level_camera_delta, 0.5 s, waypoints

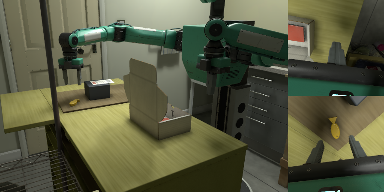R -359 335 1223, 0 100 0, 98 0 -17, 60. L 232 261 838, 0 100 0, 51 0 -86, 0. Base. Camera 463, 0 32 95, 100 0 0

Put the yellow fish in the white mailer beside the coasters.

R494600489500498501500 L500500500 B500500500
